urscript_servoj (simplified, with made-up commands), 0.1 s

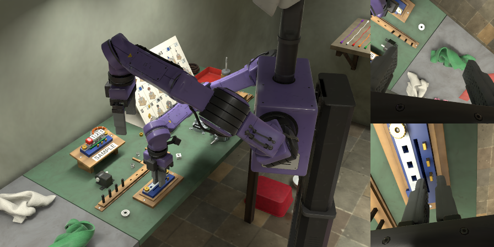R joints 60 4 105 85 17 121 149, 443 74 881, 1 0 -100, -90 44 0, 15. L joints 151 38 48 89 -8 -117 74, 488 236 1239, 0 0 -100, 0 100 0, 94. Torso joints 783. Base. Camera 159 1236 1916, 13 -82 -55, -99 -15 -1
right: servoj([1.0417, 0.0781, 1.8327, 1.4790, 0.2922, 2.1098, 2.5926])
right: rq_move(214)
left: servoj([2.6319, 0.6689, 0.8367, 1.5566, -0.1346, -2.0336, 1.2939])
left: rq_move(0)
set_torso([0.783])
set_base([0.000, 0.000, 0.0000])

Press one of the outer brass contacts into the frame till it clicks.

right: servoj([1.0417, 0.0930, 1.8316, 1.5053, 0.2925, 2.1196, 2.5976])
set_base([0.000, 0.000, -0.0002])
